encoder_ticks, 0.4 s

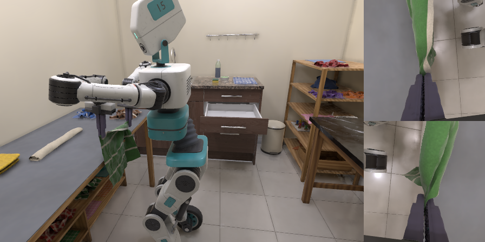R joints 97 44 -103 135 -99 81 2, 332 -148 861, 11 -1 -99, 99 -1 11, 4. L joints 109 47 -101 133 95 -83 -5, 343 158 927, 11 -1 -99, -99 1 -11, 3. Torso joints 320. Base. Camera -192 1058 1351, 14 -93 -35, -99 -15 -2
3152,2546,872,3580,924,2971,2072,4,3286,2584,902,3561,3130,1107,1986,3,320,0,0,2048

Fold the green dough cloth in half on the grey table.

3119,2533,850,3495,852,2934,2017,2,3244,2554,851,3459,3037,1161,1923,1,319,0,0,2048
